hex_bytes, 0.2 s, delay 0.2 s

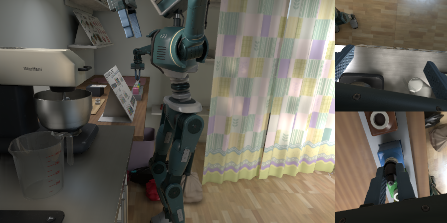R -235 339 2010, 0 100 -1, 100 0 5, 16. L -102 -5 769, 32 95 -3, -8 0 -100, 110. Base. Camera 1321, 1 30 96, 100 -5 0

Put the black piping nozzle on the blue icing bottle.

80280582B800800800EC7800800800800800800000800800800
